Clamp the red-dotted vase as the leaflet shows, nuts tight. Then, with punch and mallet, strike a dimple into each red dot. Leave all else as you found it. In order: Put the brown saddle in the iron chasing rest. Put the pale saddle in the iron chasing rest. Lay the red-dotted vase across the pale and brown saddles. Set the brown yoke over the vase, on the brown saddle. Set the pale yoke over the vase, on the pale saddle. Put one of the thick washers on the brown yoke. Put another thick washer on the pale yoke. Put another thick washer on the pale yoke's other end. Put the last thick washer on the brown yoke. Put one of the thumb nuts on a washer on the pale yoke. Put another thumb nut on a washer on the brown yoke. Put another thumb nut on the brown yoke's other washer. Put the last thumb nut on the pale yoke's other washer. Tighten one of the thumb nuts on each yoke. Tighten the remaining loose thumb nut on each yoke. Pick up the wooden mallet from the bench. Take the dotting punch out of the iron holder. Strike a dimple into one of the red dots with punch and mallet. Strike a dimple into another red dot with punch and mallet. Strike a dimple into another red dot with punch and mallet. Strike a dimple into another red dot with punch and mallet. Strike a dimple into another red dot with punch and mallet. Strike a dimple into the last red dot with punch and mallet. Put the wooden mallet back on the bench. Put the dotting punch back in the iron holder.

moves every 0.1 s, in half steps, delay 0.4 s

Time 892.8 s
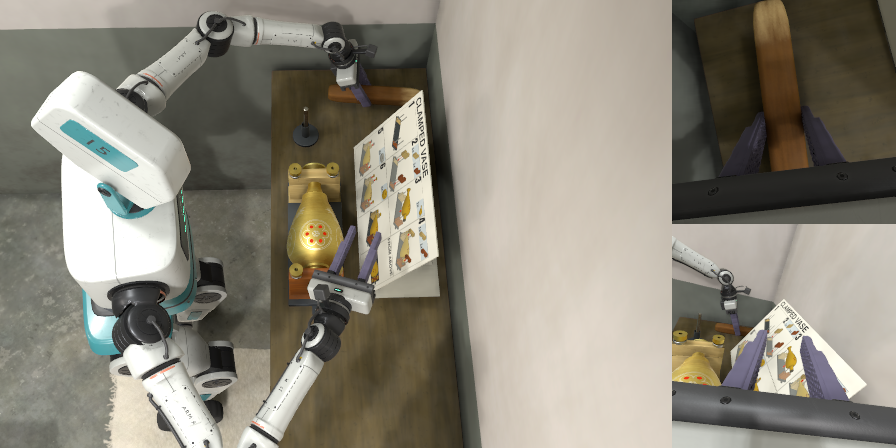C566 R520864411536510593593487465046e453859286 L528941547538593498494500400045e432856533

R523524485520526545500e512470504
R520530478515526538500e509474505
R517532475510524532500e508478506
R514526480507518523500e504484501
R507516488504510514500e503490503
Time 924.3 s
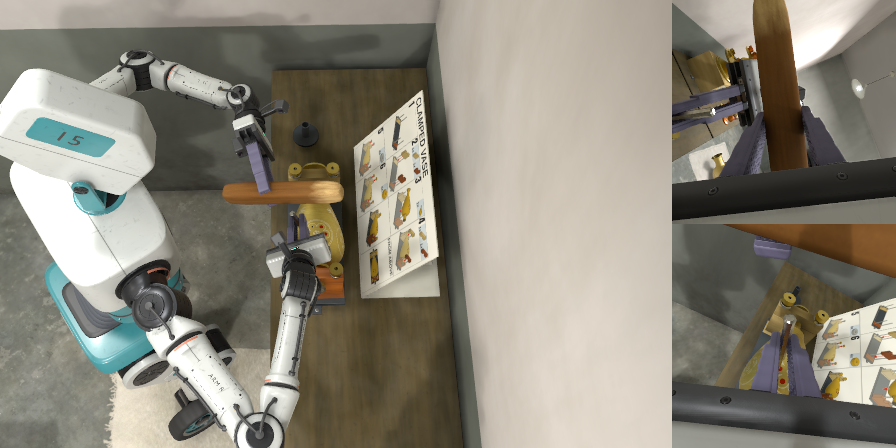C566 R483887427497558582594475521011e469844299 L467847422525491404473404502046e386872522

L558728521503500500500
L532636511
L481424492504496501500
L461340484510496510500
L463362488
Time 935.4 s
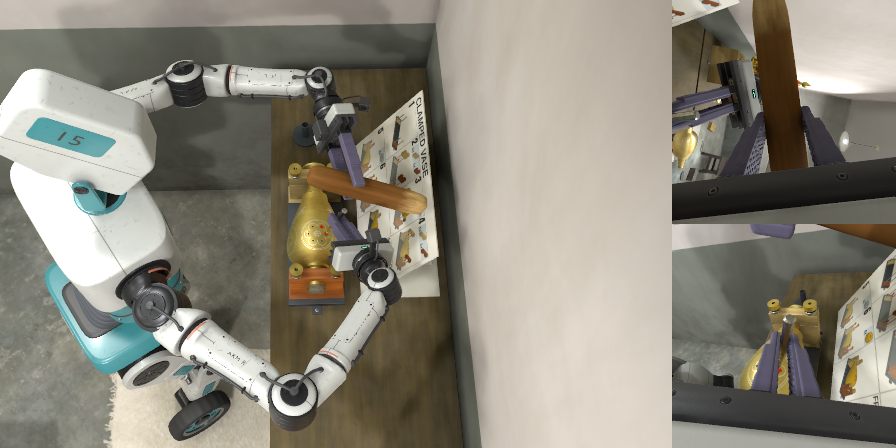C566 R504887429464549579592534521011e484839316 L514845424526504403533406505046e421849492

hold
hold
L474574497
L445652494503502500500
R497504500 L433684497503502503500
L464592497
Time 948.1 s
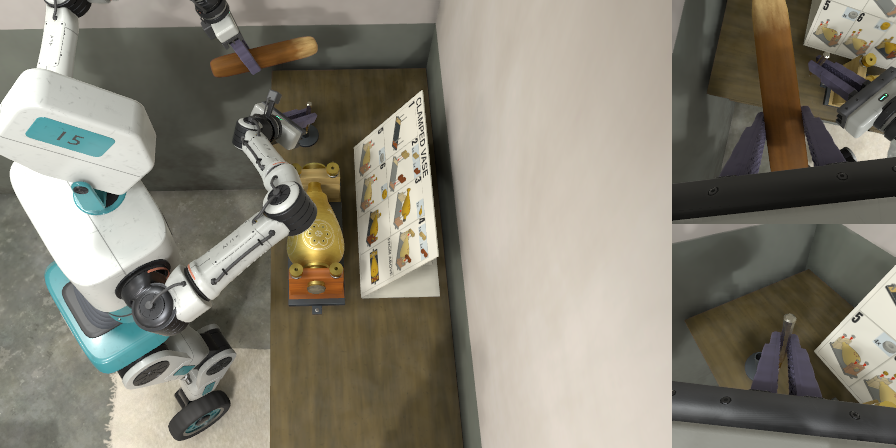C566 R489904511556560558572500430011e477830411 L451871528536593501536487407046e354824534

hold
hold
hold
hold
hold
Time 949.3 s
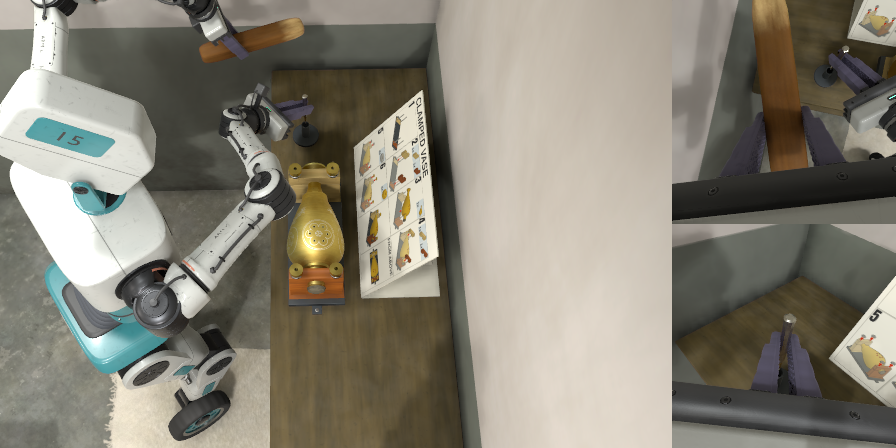C566 R488909518563555555565500424011e470839419 L447872536535593514536500407046e349824534

R500524500e507538498
R501534498
R500540500
R497538500
R497530500
R500522500
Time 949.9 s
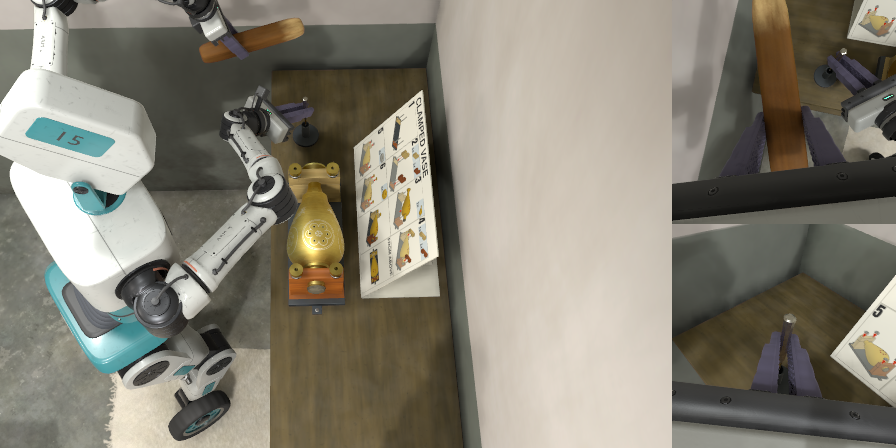C566 R488913518563555554565500424011e471843418 L447872536535593514536500407046e349824534

R501516498
R498512499e501522498
R498510499500500500525e503524497
R501504498
R503500500
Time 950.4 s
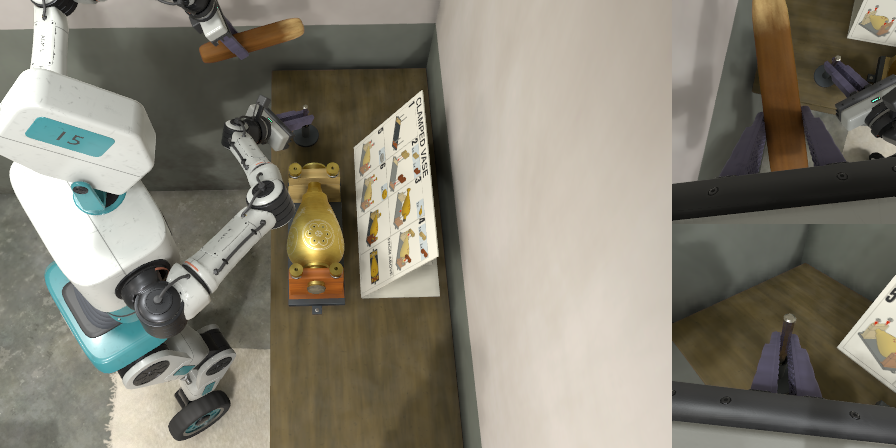C566 R488922518563555555565500424011e470850419 L447872536535593514536500407046e349824534

hold
hold
hold
R498500499
hold
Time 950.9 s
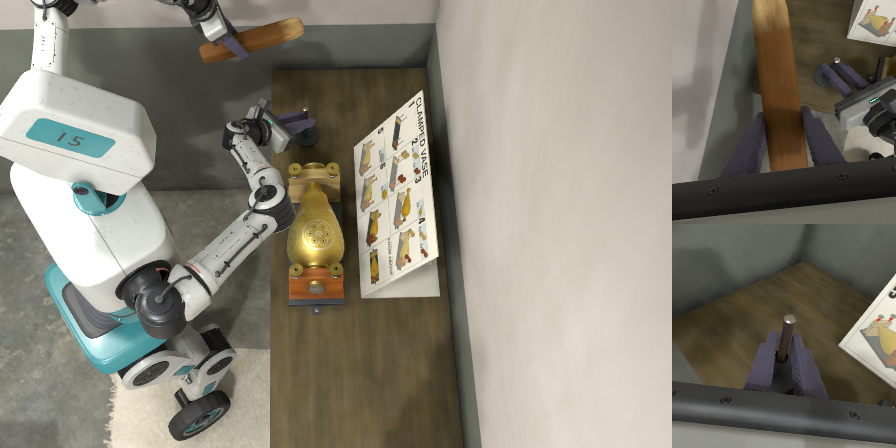C566 R488923518563555555565500424030e470853418 L447872536535593514536500407046e349824533

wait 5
R500498500
hold
hold
hold
R492486494
R484468487
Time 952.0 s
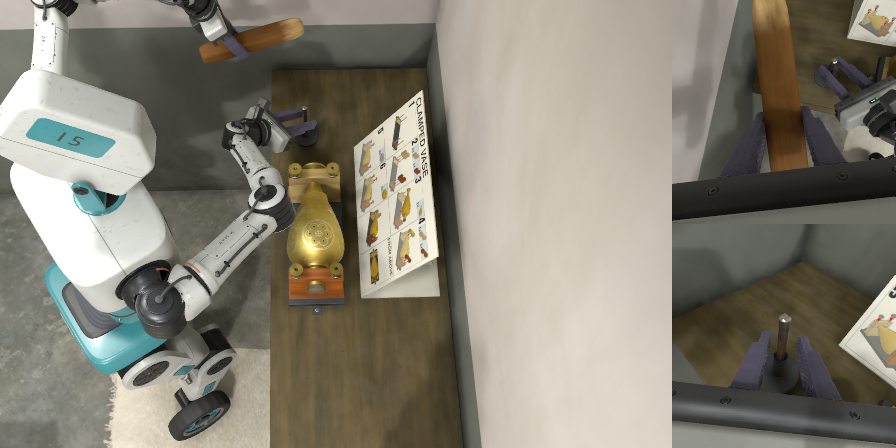C566 R488923518563555555565500424036e470853418 L447872536535593514536500407046e349824533

R473442476
R466420465e521442486
R469408449497502500500e521428481
R475404436493504499500e523430475 Le500498500
R486408425490506497500e524434468
R500414415488508496500e522434464
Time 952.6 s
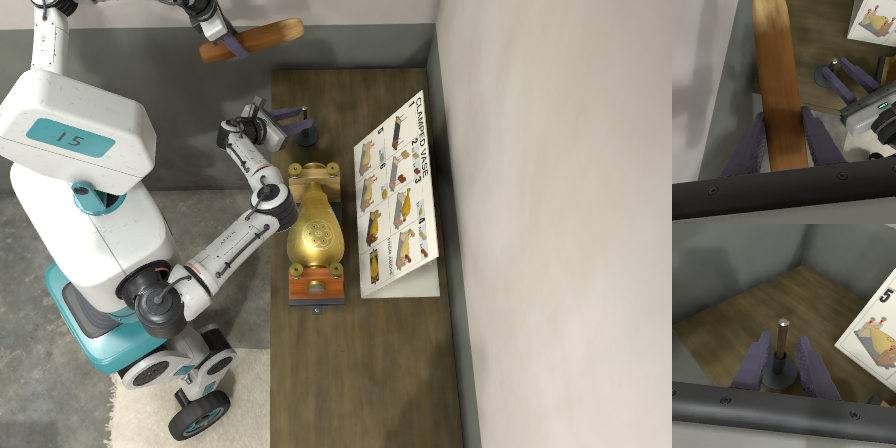C566 R484916515563555555566500425036e472849417 L447872536535593514536500407046e349824534

R504424413487508494500e520440460
R506430420487508494500e516446461
R503448438490506497500e511462470
R503468461494504498500e505476481
R502486481
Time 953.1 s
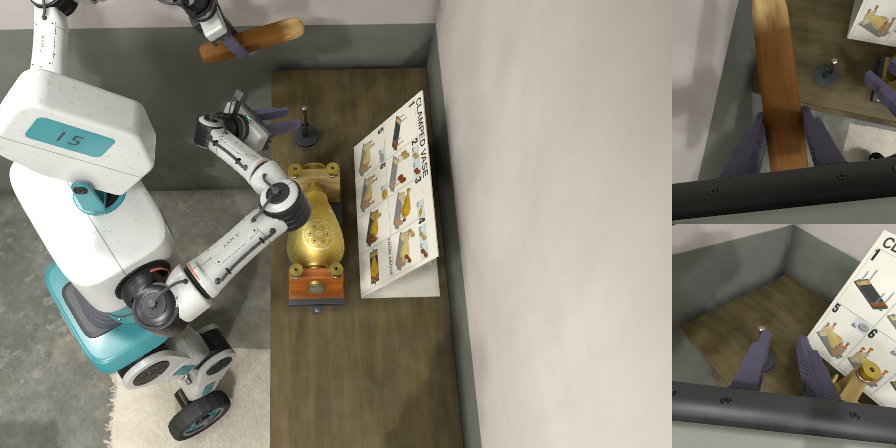C566 R478890495566557548562493422036e480827406 L447873536535593514536500407046e349824534

R501496496498502499500
hold
hold
B500500499
B502500491
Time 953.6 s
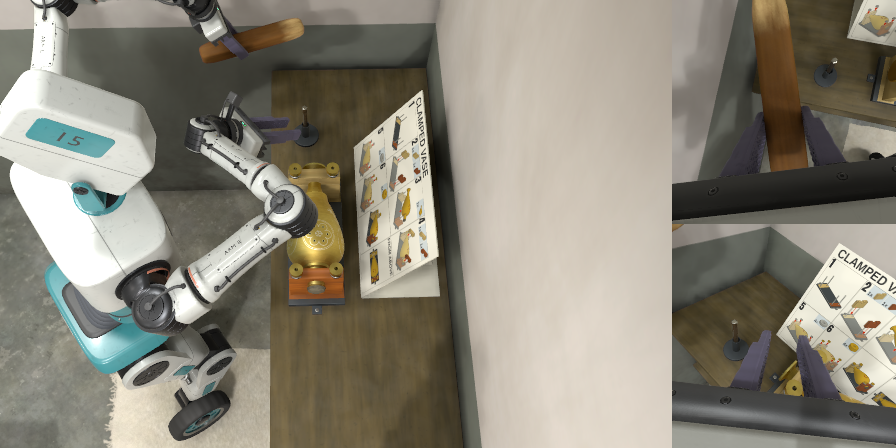C566 R479880483569558543560487421036e482821401 L447873536535593514536500407046e349824534

B505500478
R503500497 B509500462
L504498498 B512499449
B514499439
R501500498 L503498497 B516499433
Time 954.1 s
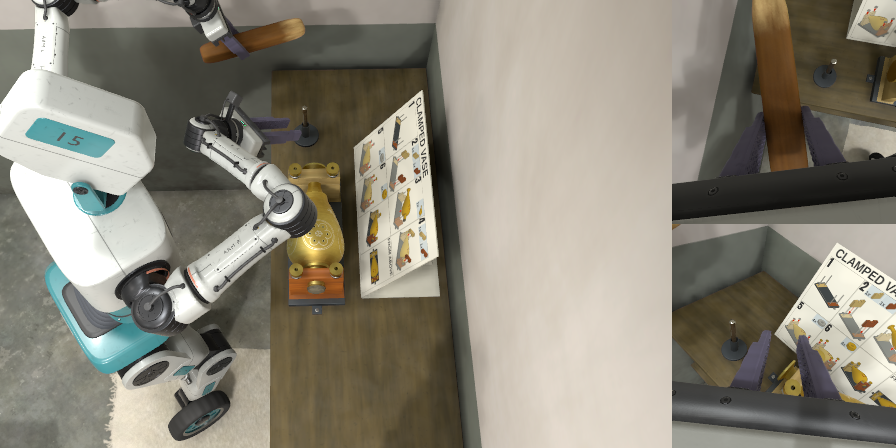C566 R480880482570558541558486420036e481821401 L448872536535593513535500406046e351824534

B516499431
R501500498 B515499433
B514499439
B512500449
L499496502 B508500463
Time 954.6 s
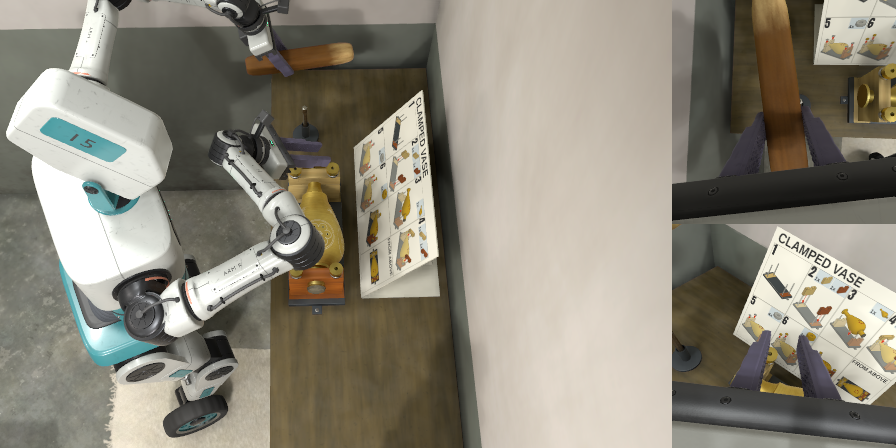C566 R502880460578558524539486409036e485821377 L483872519537593505513500401046e393824540

R497498503 B505500478
L496496502
R497500503 L497496503
hold
hold
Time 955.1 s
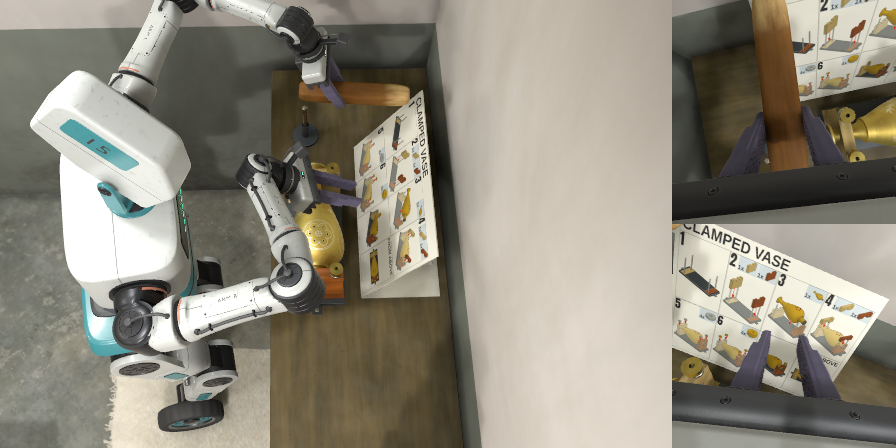C566 R516880438581558510522487403036e485821363 L509873500537593498495500400046e419824538

hold
L498498499
hold
hold
hold
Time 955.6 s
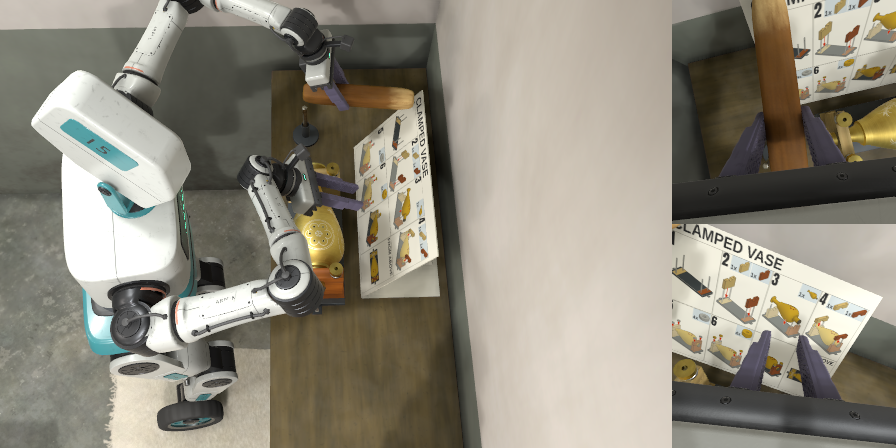C566 R517880437581558509520486403036e484821362 L510872499538593498494500400046e420824538

L497508510
L494524523
L490546544
L490564564
L492578573500500500500
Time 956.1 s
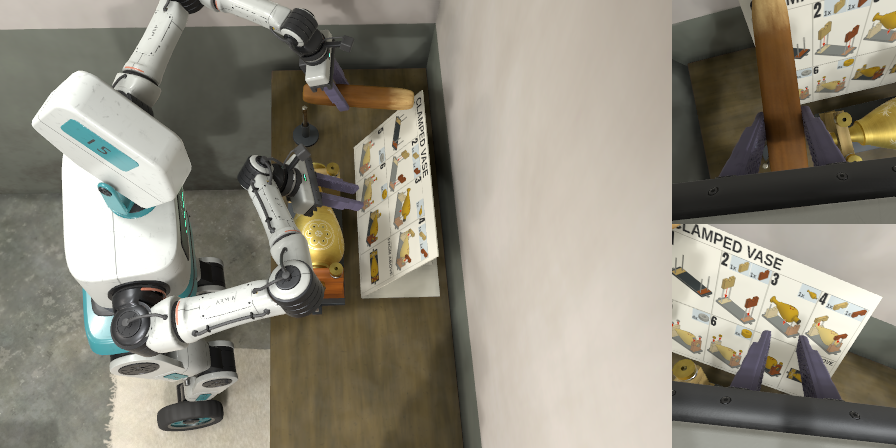C566 R517880437581558509520486403036e484821362 L510873500538593498494500400046e420824538

L498584576
L508586573
L515586574500498500500
L523586570e514520499
L528588567e525516495
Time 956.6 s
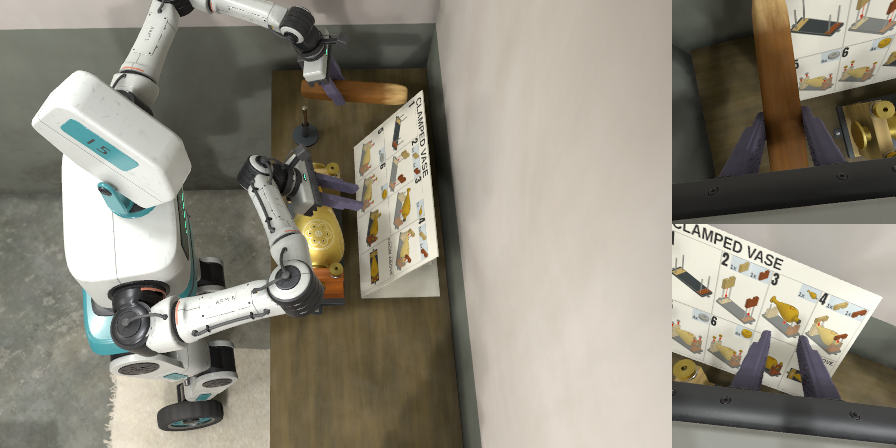C566 R517880437581558509520486403036e484821362 L508889515537593497493500400046e413832542

L538586564501500498500e539524490
L545584562e552530483
L550578553501500498500
L550568546
L540548533
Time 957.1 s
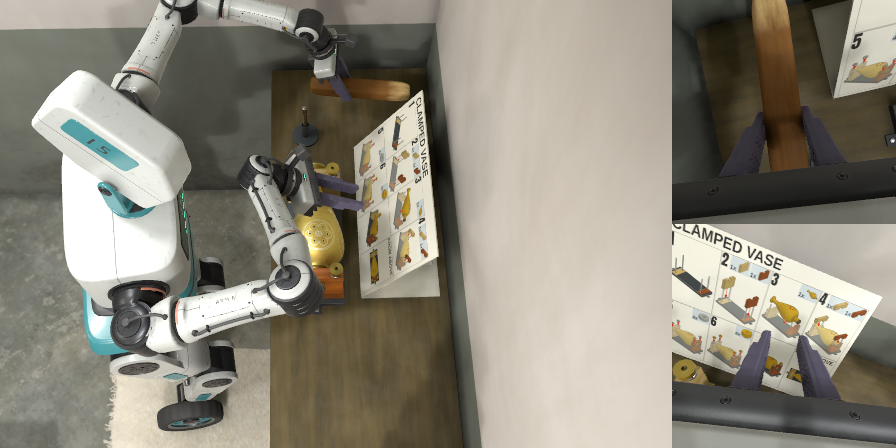C566 R517880437581558509520486403036e484821362 L515917536536593497494499400046e417841542

L528528520
L516508505
L506500499
hold
L500496500500500500500
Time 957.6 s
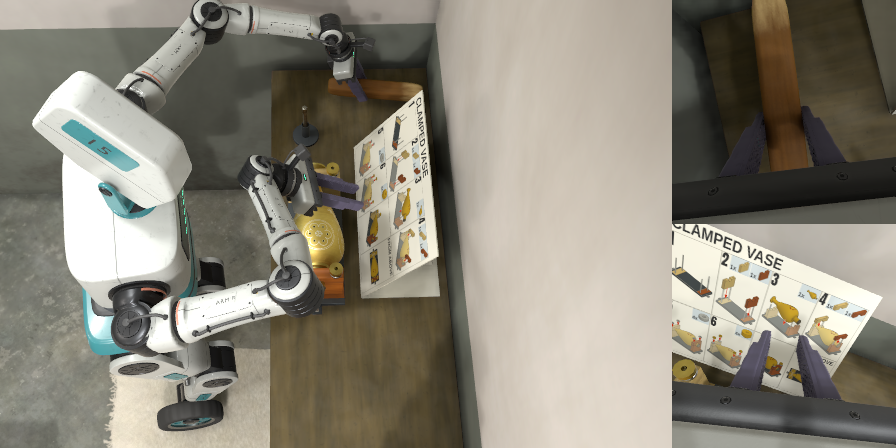C566 R517880437581558509520486403036e484821362 L526934547536593497494500400046e430848536

hold
L501496498
hold
hold
L500510500
L500522500
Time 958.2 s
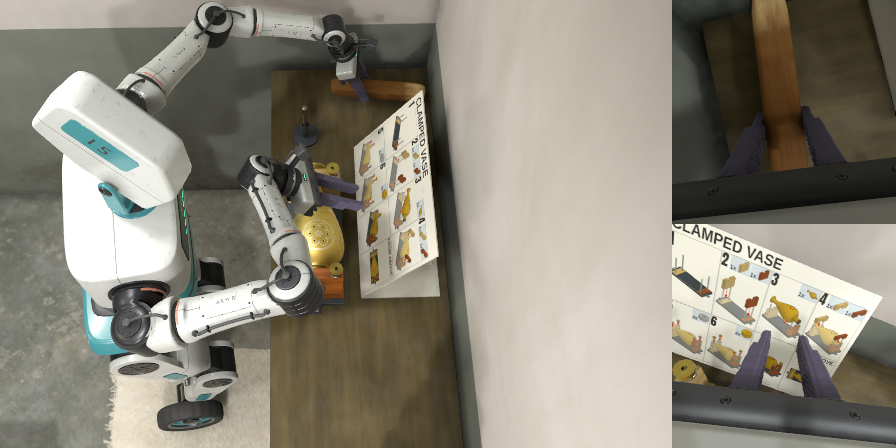C566 R517880437581558509520486403036e484821362 L527935547536593498494500400046e432850534

L500526500
L500522500
L500514500
L500510500500500500520
hold
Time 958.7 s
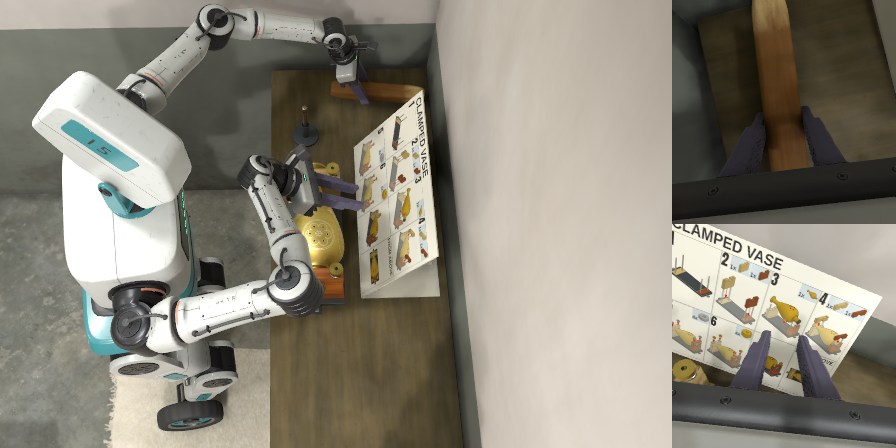C566 R517880437581558509520486403036e484821362 L527939547536593498494500400046e433852534

L500504500
hold
hold
hold
L497484500
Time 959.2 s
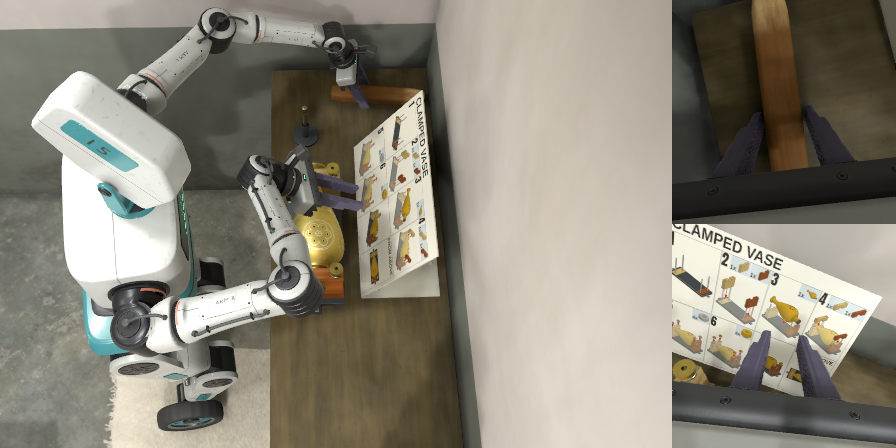C566 R517880437581558509520486403036e484821362 L527941547536593497494500400065e434853533

L496462499
L493432502
L492408501
L492396501
L491398498
L493424499
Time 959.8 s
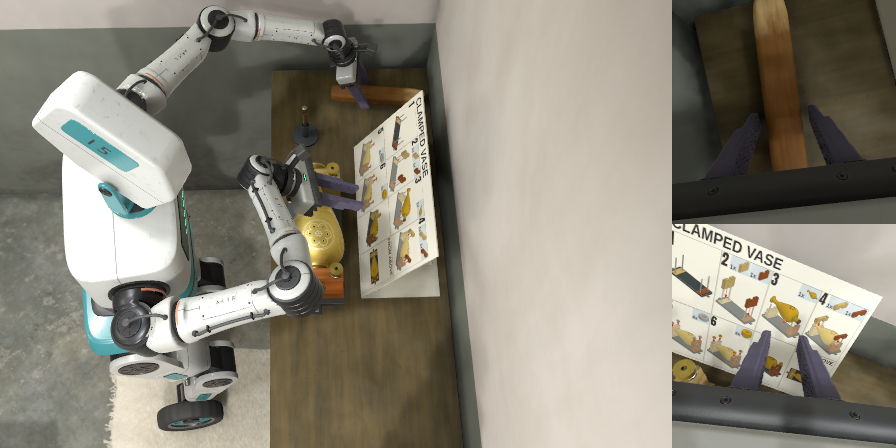C566 R517880437581558509520486403036e484821362 L527938547536593498494500400066e433851534

L494454501
L498480499
L500494500
hold
hold
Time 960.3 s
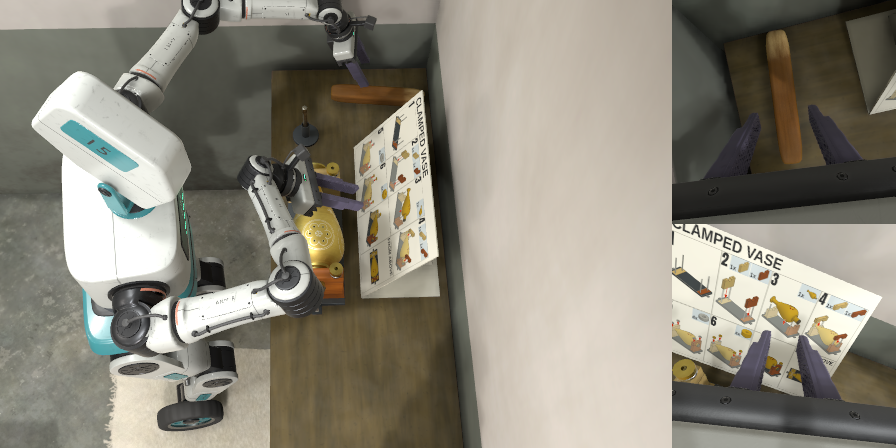C566 R517880437581558509520486403036e484821362 L525912547536593498494500400066e426841538

hold
hold
hold
hold
hold
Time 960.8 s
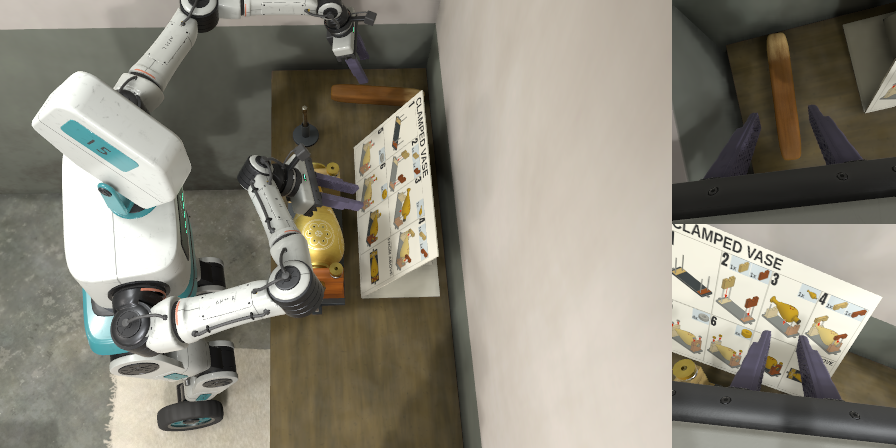C566 R517880437581558509520486403036e484821362 L524910547536593498494500400066e426840538

hold
hold
hold
hold
hold
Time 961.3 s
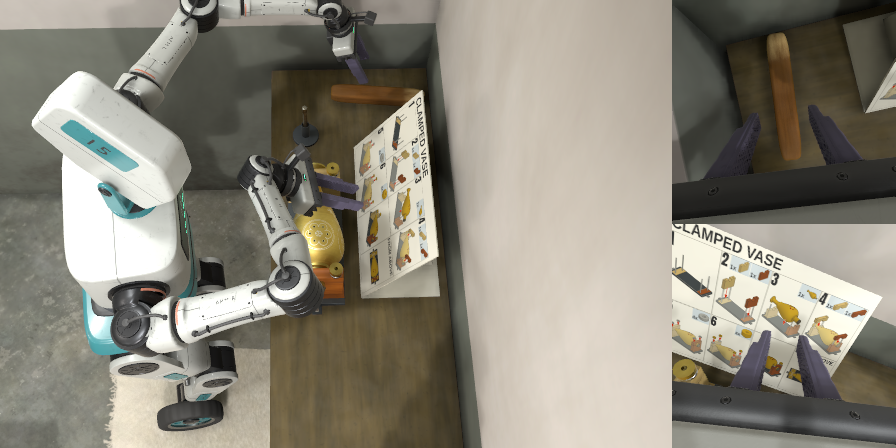C566 R517880437581558509520486403036e484821362 L524910547536593498494500400066e426840538

done
